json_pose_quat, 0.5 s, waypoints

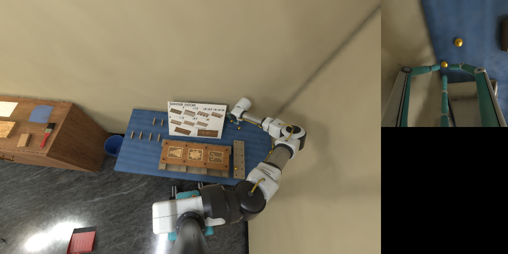R 612 -439 73, 19 -5 -98, -54 83 -15, 29, tips 0 -21 199, 18 10 199, -18 10 200. Base. Camera 37 -19 1232, 43 -5 -90, -13 -99 -1
{"arm": {"position": [0.612, -0.439, 0.073], "rotation": [0.084, -0.290, 0.952, -0.054], "gripper": 0.029, "thumb": [0.000, -0.021, 0.199], "index": [0.018, 0.010, 0.199], "middle": [-0.018, 0.010, 0.200]}, "base": [0.000, 0.000, 0.000]}

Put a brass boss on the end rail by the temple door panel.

{"arm": {"position": [0.624, -0.441, 0.016], "rotation": [0.088, -0.290, 0.951, -0.055], "index": [0.017, 0.010, 0.199], "middle": [-0.018, 0.010, 0.199]}}
